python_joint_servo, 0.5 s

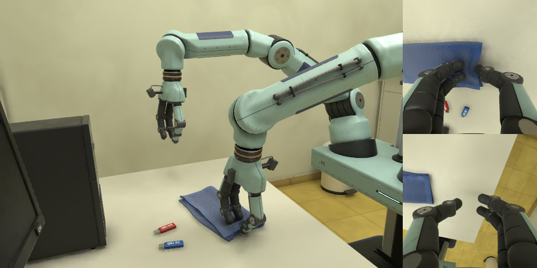R joints -22 57 -40 40 -18 101 44, 775 -195 915, 9 0 -100, 21 -98 1, 33, tips 0 -28 176, 15 27 178, -15 27 178. L joints 7 45 19 78 -47 71 -77, 697 174 785, 4 -17 -98, -22 96 -17, 20, tips 0 22 176, 15 -21 178, -15 -21 178. Torso joints 333. Camera 977 804 1208, -28 -92 -28, -95 31 -5
right.servo_j([-0.384, 0.996, -0.703, 0.702, -0.317, 1.771, 0.760])
right.gripper.move(0.033)
right.move_thumb(0.000, -0.028, 0.176)
right.move_index(0.015, 0.027, 0.178)
right.move_middle(-0.015, 0.027, 0.178)
left.servo_j([0.122, 0.789, 0.329, 1.354, -0.825, 1.244, -1.341])
left.gripper.move(0.020)
left.move_thumb(0.000, 0.022, 0.176)
left.move_index(0.015, -0.021, 0.178)
left.move_middle(-0.015, -0.021, 0.178)
torso.move(0.333)

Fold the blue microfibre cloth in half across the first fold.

right.servo_j([-0.382, 0.997, -0.703, 0.697, -0.318, 1.775, 0.758])
right.move_middle(-0.015, 0.026, 0.178)
left.servo_j([0.190, 0.787, 0.386, 1.387, -0.748, 1.162, -1.358])
left.gripper.move(0.004)
left.move_thumb(0.000, 0.014, 0.177)
left.move_index(0.015, -0.012, 0.178)
left.move_middle(-0.015, -0.011, 0.178)
